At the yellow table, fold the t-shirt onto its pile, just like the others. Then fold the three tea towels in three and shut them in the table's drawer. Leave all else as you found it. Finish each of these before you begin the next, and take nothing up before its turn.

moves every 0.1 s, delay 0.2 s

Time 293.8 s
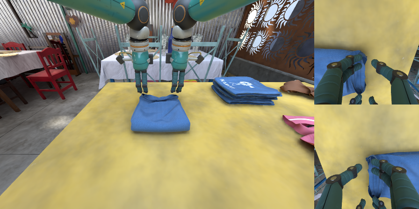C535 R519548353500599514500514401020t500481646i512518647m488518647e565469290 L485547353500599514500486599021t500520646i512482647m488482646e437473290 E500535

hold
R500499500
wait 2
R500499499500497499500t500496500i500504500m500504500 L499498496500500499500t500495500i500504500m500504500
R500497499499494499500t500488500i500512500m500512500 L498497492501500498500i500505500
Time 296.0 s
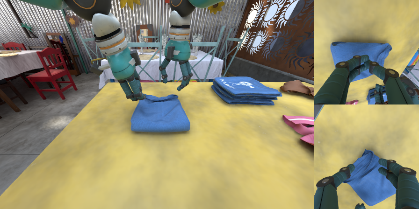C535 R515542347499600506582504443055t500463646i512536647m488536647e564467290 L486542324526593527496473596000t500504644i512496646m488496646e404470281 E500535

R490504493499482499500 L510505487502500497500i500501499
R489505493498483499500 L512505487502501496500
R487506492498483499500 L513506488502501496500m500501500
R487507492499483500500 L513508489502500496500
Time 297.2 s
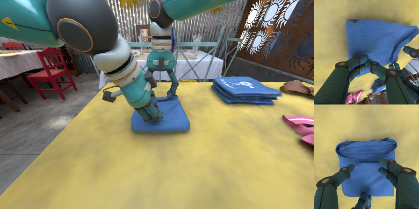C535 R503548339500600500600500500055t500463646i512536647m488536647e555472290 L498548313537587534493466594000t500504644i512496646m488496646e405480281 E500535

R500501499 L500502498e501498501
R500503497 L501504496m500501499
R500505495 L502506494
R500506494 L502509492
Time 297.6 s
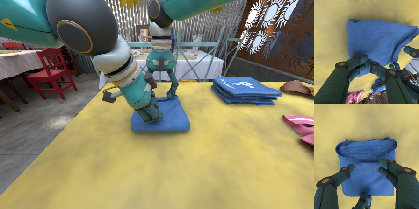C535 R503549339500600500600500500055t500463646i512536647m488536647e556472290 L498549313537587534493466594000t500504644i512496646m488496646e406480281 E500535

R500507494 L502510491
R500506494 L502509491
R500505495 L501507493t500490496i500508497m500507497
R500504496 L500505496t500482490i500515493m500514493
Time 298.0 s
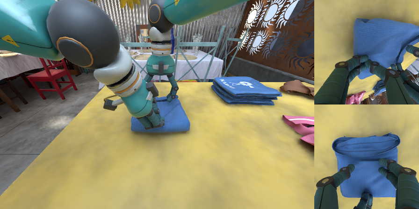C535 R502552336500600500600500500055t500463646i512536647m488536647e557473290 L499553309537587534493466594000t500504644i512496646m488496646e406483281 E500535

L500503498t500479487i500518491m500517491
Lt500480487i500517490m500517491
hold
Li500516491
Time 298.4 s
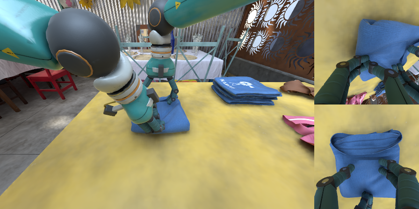C535 R502552335500600500600500500055t500463646i512536647m488536647e558473290 L499554308537587534493466594000t500500643i512499645m488498645e406484281 E500535

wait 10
L500502500
L500504500
L500506500
L500508500
L500507500
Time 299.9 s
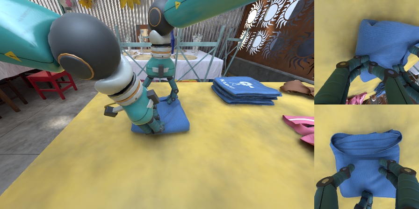C535 R502552335500600500600500500055t500463646i512536647m488536647e558473290 L499556308537587534493466594000t500500643i512499645m488498645e407486280 E500535

L500505500
hold
hold
hold
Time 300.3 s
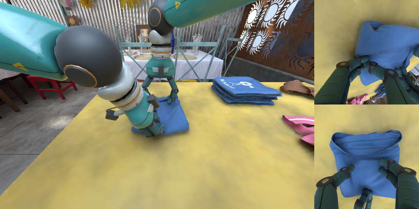C535 R502552335500600500600500500055t500463646i512536647m488536647e558473290 L499558308537587534493466594000t500500643i512499645m488498645e407487280 E500535

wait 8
R500502500
R500504500
R500506499 L500502500
R500507499
R500507498
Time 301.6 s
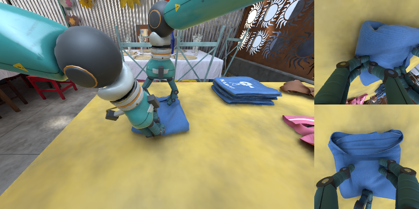C535 R502554335500600500600500500055t500463646i512536647m488536647e558474290 L500558308537587534493466594000t500500643i512499645m488498645e407487280 E500535

R500505499
hold
R500501500
hold
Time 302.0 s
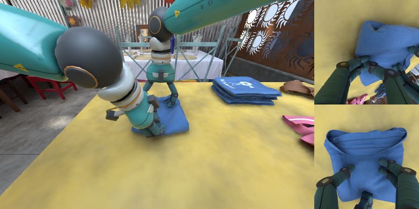C535 R503556335500600500600500500055t500463646i512536647m488536647e558475290 L500558308537587534493466594000t500500643i512499645m488498645e407487280 E500535

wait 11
R500500502501500500500
R500500504 L500502499
R500501507501500500500 L500502498
R500501510501500500500 L500502497
R500501511502500500500 L500501497
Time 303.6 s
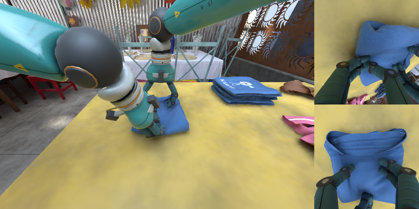C535 R503556336500600501600500500055t500463646i512536647m488536647e557476290 L500558308537587534493466594000t500500643i512500645m488498645e407487280 E500535

R500501511502500500500 L499501496
R500501512502500500500 L499502496
R500501511502500500500 L500502497
R500501511502500500500 L500501496e501498501
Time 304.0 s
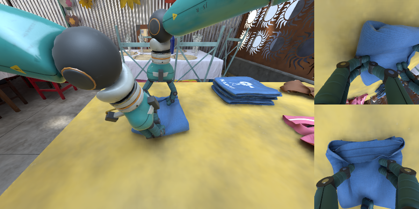C535 R503557341500600503600500500055t500463646i512536647m488536647e554477289 L499558306537587534493466594000t500500643i512500644m488498645e406488280 E500535

R501501512502500500500 L500501496
R500501512503500500500 L499501496
R500501511503500500500 L499501496
R500501511503500500500 L500501496
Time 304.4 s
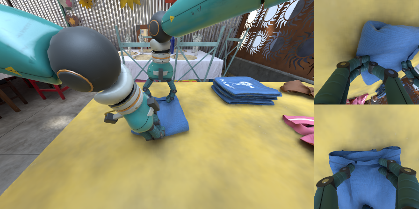C535 R502557346500600507600500500055t500463646i512536647m488536647e550478289 L500558305537587534493466594000t500500643i512500644m488498645e407487280 E500535

R500501512504500500500 L500501496
R500501512504500500500 L500501496
R500501511503500500500 L500501497
R500501510503500500500 L500501497
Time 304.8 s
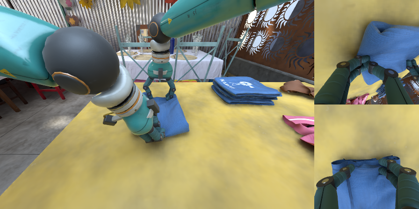C535 R503557351500599511600500500055t500463646i512536647m488536647e548479288 L499558304537587534493466594000t500500643i512500644m488498645e406488280 E500535

R500501510 L500501497
R500500508502500500500 L500501497
R499500505
R500500503501500500500
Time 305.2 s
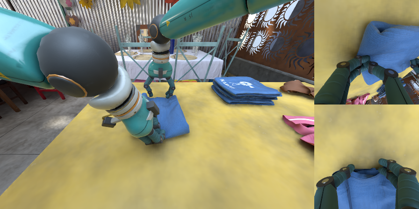C535 R503557355500599514600500500055t500463646i512536647m488536647e544480288 L499558303537587534493466594000t500500643i512500644m488498645e406488279 E500535

hold
hold
hold
hold
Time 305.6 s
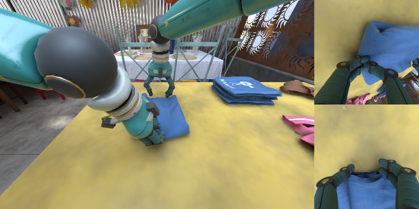C535 R502557356500599516600500500055t500463646i512536647m488536647e543480287 L500558302537587534493466594000t500500643i512500644m488498645e406488279 E500535

hold
R501495500500502500500t500501500i500499500m500499500 L499495500499500501500t500485491i500511494m500511494
R502489500500505501500t500508498i500494499m500494499 L498488501498500502500t500503498i500494499m500496499
R504481500499508501500t500504500i500497500m500497500 L497479503497500503500t500520502i500483502m500478502
R504477499499510502500t500507499i500495499m500495499 L497475504496500504500t500525503i500477502m500473502e503473507
R505481498498514502500t500515497i500488498m500488498 L496479505495500505500t500527503i500477502m500477502
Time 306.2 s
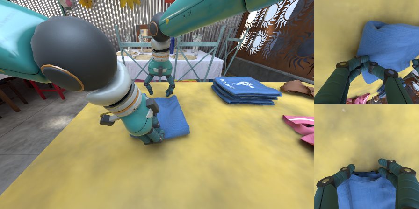C535 R503553356500599515600501493047t500468645i512532646m488532646e546477288 L499553302534589531494469595000t500506642i512494645m488492645e406484281 E500535

R506489497498517502500t500499500i500499500m500499500 L495487506495500505500t500516501i500483501
R506495497498518501500 L494494508495500505500
R506496497498518501500t500492502 L494496509496500505500
R506497496498519501500 L495497510496500504500
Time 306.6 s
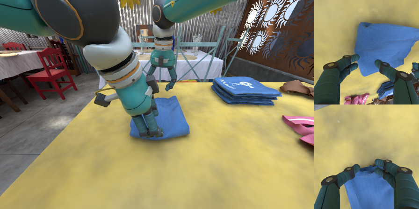C535 R506547355501599513595503470040t500471645i512528646m488528646e549473289 L496547305528593525496475597044t500531646i512471647m488470647e408476283 E500535

R507498495498519502500 L495498510496500504500
R507499495498518502500 L494499512497500504500
R507499495498518501500 L494499512497500504500
R506499494498518501500 L495498513496500504500
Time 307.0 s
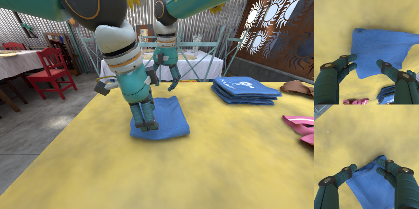C535 R508546353502599511585504447045t500468646i512530646m488530646e553471290 L494546308522595520497480598046t500532646i512469647m488469647e410473284 E500535

R506499493498518501500 L495498514496500504500
R507499492498519501500 L494499516497500505500
R507500492498518502500 L494499517497500504500
R508499492498518502500e512493501 L494499517496500504500
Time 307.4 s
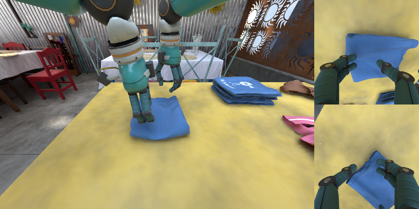C535 R511545350503600508567504426045t500468646i512530646m488530646e557470290 L491545314517598514498486599046t500532646i512469647m488469647e413471285 E500535

R507499491498518501500 L494499518496500504500
R507499491498519501500 L494499520496500504500
R507500490498519502500 L494500521497500504500
R508500489498518502500 L494500522497500505500
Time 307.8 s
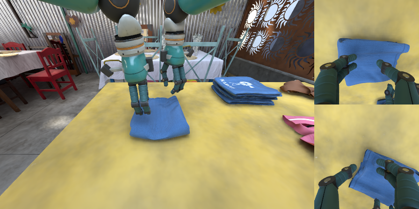C535 R515545346502600505541503409045t500468646i512530646m488530646e562468290 L488545323510599508499492600046t500532646i512469647m488469647e417471287 E500535

R508499489498518501500 L494500523497500505500
R507499489498518501500 L495500523497500504500
R506500489498516501500 L495500522497500504500
R505500491498512501500 L496500518498500503500
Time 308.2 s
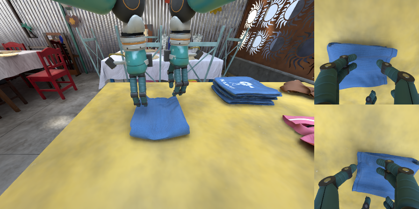C535 R518545342501600502517502402045t500468646i512530646m488530646e568466290 L486545332504600504500497600046t500532646i512469647m488469647e424471288 E500535

R504500494499509501500 L497500513499500502500
R502500497 L498500507499500501500
hold
hold
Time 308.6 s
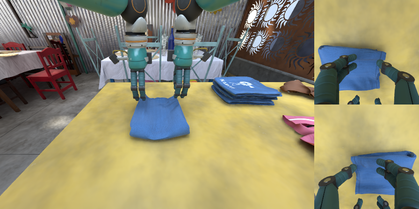C535 R520545338500600501500501400045t500468646i512530646m488530646e572465289 L484545339500600500500500600046t500532646i512469647m488469647e430472289 E500535

hold
R499502500 L500503499
R499505499 L501505499
R499509499 L501508499
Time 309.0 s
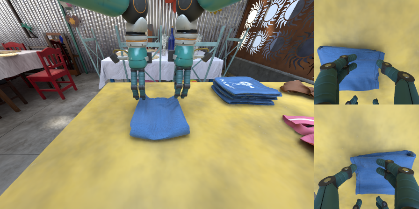C535 R519545338500600500500500400045t500468646i512530646m488530646e572466289 L484545339500600500500500600046t500532646i512469647m488469647e430472289 E500535

R499511499 L501510498
R498512499 L502512498
R498512499 L502512498
R498512498 L502512498
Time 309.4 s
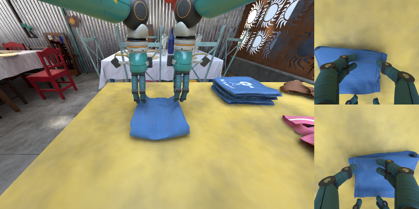C535 R519550338500600500501500400045t500468646i512530646m488530646e571468289 L485550338500600500500500600046t500532646i512469647m488469647e431474289 E500535

R498512498 L501511498
R499510499 L501508499
R500506500500501500500 L500505500
R500503500 L500503500
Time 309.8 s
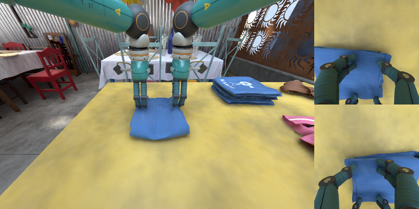C535 R518555337500600500501500400045t500468646i512530646m488530646e570471289 L485554337500600500500500600046t500532646i512469647m488469647e432477289 E500535

hold
hold
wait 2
R500502500 L500502500
R500505500 L500505500
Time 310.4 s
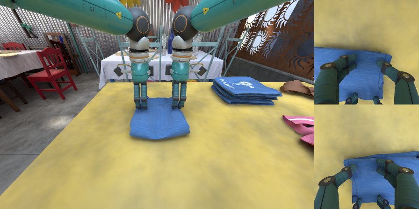C535 R518555337500600500500500400045t500468646i512530646m488530646e570471289 L485555337500600500500500600046t500532646i512469647m488469647e432477289 E500535

R500508500 L500508499
R500510500 L500510499
R500509500 L500509500
R500508500m500501501 L501507500m500499500
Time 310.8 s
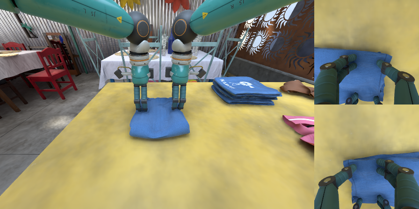C535 R518559337500600500500500400045t500468646i512530646m488530646e569473289 L485558337500600500500500600046t500532646i512469647m488470647e432479289 E500535

Ri500501501 L500507500m500499500
Li500499500
hold
Rm500502501 Li500499500
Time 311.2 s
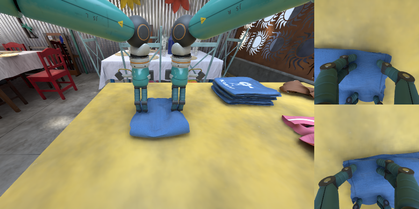C534 R518559337500600500500500400045t500468646i512530646m488530646e568474289 L485558337500600500500500600045t500532645i512470647m488470646e433480289 E500535

Ri500502501
Rt500499500 Lt500501500m500498501
Ri500502502
Ri500503502m500503502
hold
Lm500498502
Rm500503501 Li500498500
Lt500501501
Ri500503501m500504501
Li500499501m500497502
hold
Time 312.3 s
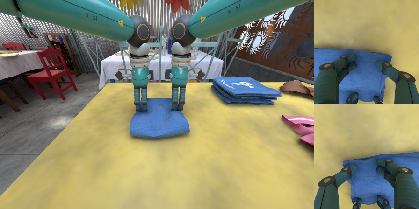C534 R518559337500600500500500400045t500468645i512531647m488530647e568474289 L485558337500600500500500600046t500532645i512469646m488470647e433479289 E500535

Rt500505500i500495500m500496500 L500505500t500495500i500504500m500504500
R501505500m500495500 L500504500m500505500
R501504500t500505500i500495500m500495500 Lt500495500i500505500m500505500
Rt500505500i500495500m500495500 L500503501t500495500i500504500m500505500
Rt500505500i500495500m500495500 Lt500495500i500504500m500505500
Rt500505500i500495500m500495500 Lt500495500i500504500m500505500
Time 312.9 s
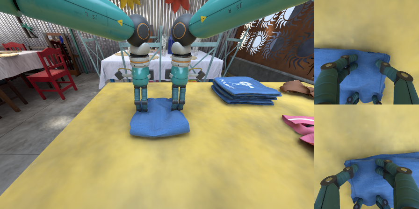C534 R518559337500600500500500400036t500473646i512527647m488527647e569474289 L485557337500600500500500600038t500528646i512473646m488473647e432479289 E500535

Rt500505500i500495500m500495500 Lt500494500i500504500m500505500
Rt500505500i500495500m500495500 Lt500494500i500504500m500505500
Rt500506500i500495500m500495500 Lt500494500i500504500m500505500
Rt500506500i500495500m500495500 Lt500494499i500504500m500505500
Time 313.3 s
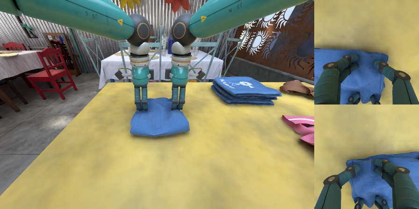C534 R518559337500600500500500400028t500478646i512523646m488523646e569474289 L486557337500600500500500600031t500523646i512477646m488475647e432479289 E500535

Rt500506499i500495500m500495500 Lt500493499i500505500m500506500
Rt500506499i500495500m500495500 Li500505500
Rt500506499i500495500m500495500 Lt500494500i500505500m500506500
Rt500506500i500495500m500494500 Lt500494500i500505500m500507500
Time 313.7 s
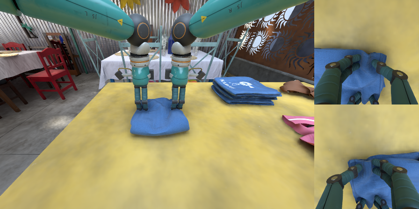C534 R518559337500600500500500400019t500483646i512518647m488520647e569474289 L486557337500600500500500600022t500518646i512481647m488478647e432479289 E500535

Rt500506500i500495500 Lt500499500i500506500
Rt500504500i500494500m500494500 Lt500500499i500506500m500507499
Rt500501499i500494499m500493499 Li500507499m500505499
Rt500500499i500493499m500496499 Li500507499m500502499
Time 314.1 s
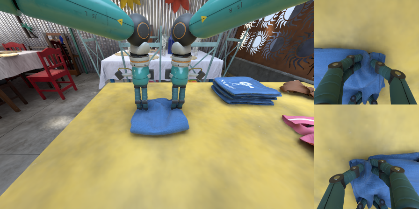C534 R518559337500600500500500400013t500486647i512515647m488518647e569474289 L486557337500600500500500600019t500518646i512484647m488481648e433479289 E500535

Ri500493499m500499499 Li500507499m500502499
Li500507499
Ri500493499 Li500503499m500501500
Rt500510496i500492497m500493498 Lt500490496i500509496m500508497
Rt500519491i500485493m500486495 Lt500481492i500516493m500515495
Rt500526486i500479489m500480492 Lt500474487i500521490m500520492
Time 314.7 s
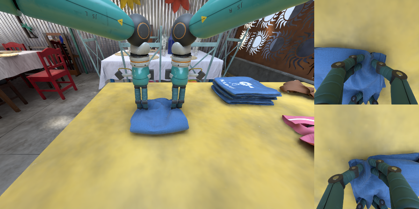C534 R518559337500600500500500400008t500487645i512510647m488514646e569474289 L486557337500600500500500600012t500516645i512489647m488485646e432479289 E500535

Lt500478489
L499504500
Rt500522488
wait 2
R500500500 L499501499
R500497499 L499497499
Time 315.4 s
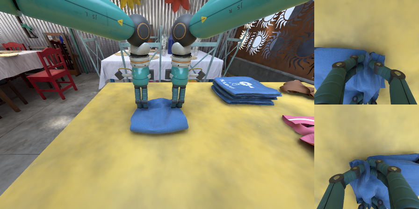C534 R518559337500600501500501400005t500489644i512509647m488512645e569474289 L486557337500600500500500600005t500512643i512491646m488488645e432479289 E500535

R501492499 L499492499
R501486498 L500487498t500480490
R500483497 L500484497
R500483497 L499484497i500519491
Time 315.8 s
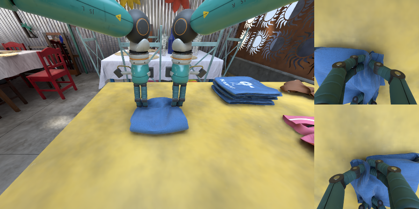C535 R518554336500600501500501400004t500489644i512509647m488511645e570471289 L485553336500600500500500600005t500512643i512491646m488489645e431477289 E500535

R500485497 L499485497
R501486497 L500486497
R500489498 L500489498m500515494
R500493498 L500493498
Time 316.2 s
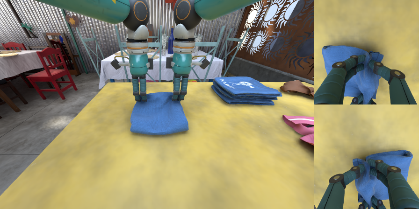C535 R518548335500600501500501400004t500489644i512509647m488511645e573466289 L485547335500600500500500600005t500512643i512491646m488489645e429473289 E500535

R500497499 L500497499
hold
R500501500
hold
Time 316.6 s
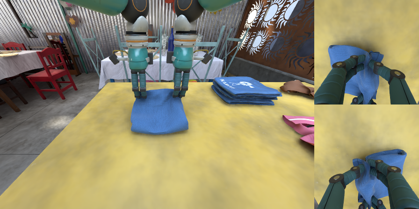C535 R518545335500600500500500400004t500489644i512509647m488511645e573465289 L485545335500600500500500600005t500512643i512491646m488489645e428471289 E500535

hold
hold
hold
L500502499
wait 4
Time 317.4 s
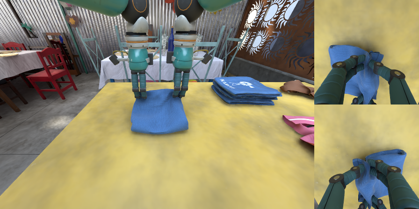C535 R518546335500600500500500400004t500489644i512509647m488511645e573465289 L485545335500600500500500600005t500512643i512491646m488489645e428472289 E500535

hold
R500498497 L500498498
R500495495 L500495496
R500490492 L500491494
R500487490 L500489491
R500484487 L500485489
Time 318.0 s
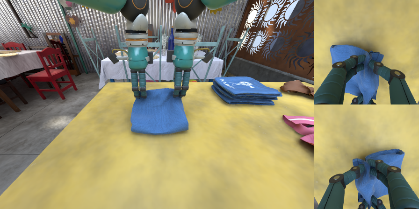C535 R518543332500600500500500400004t500489644i512509647m488511645e575463288 L485542333500600500500500600005t500512643i512491646m488489645e427470289 E500535

R500481485 L499482487e491485499
R500479485 L499479486
R500478486 L500479486
R500478487 L500479486
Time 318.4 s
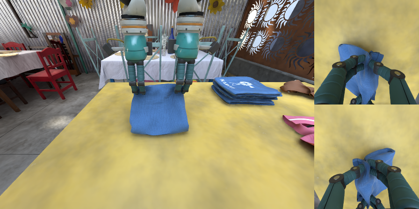C535 R518535327500600501500501400004t500489644i512509647m488511645e579457287 L485535328500600500500500600005t500512643i512491646m488489645e423464288 E500535

R500478488499499500500 L500479486
R500477489499498500500 L500477487500499500500
R500477490500497500500 L500477487500497500500
R501477491500497500500 L500477486499497500500
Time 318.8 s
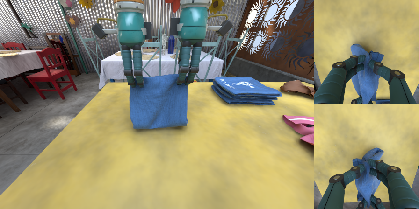C535 R518524321500600500502500400004t500489644i512509647m488511645e582452286 L485524321500600501499499600005t500512643i512491646m488489645e419458287 E500535

R500478491499496500500 L500478487499497500500
R500477493500496500500 L500477489500496500500
R500477495500495499500e501485496 L500477490500495500500
R499477499501493499500e499485496 L501478492500492500500
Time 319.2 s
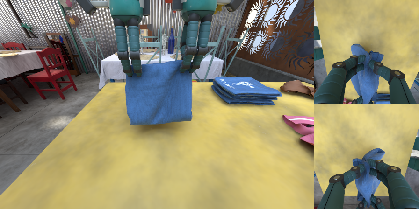C535 R518514318500600500507500400004t500489644i512509647m488511645e584446284 L485514316500600501493499600005t500512643i512491646m488489645e417453286 E500535

R498479502501490500500 L501478494501489500500
R498479507502488500500 L501478496502488500500
R498480510502487499500 L501480497502488500500
R497481512502486499500 L501481497502487500500
